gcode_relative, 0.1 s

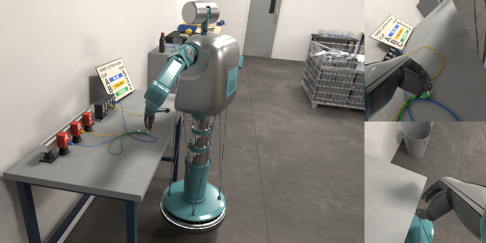R 298 -382 962, 16 62 -77, 6 -78 -62, 31, tips 15 24 124, 21 70 125, 4 69 125. L 232 244 856, 2 1 -100, -77 64 -1, 5, tips 15 -37 123, 21 -56 124, 4 -57 125. Base. Camera -616 1549 1615, 40 -82 -42, -88 -46 6

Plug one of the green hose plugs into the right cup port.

T1 G91 G1 X0.0 Y0.0 Z0.0 A0.0 B0.0 C0.0 S30.6
T2 G91 G1 X-0.5 Y-0.1 Z-5.6 A0.0 B0.2 C0.0 S0.0
T2 M100 (thumb) 0.6 -7.0 -1.7
T2 M100 (index) -0.5 3.9 -1.4
T2 M100 (middle) 0.0 2.8 -0.7
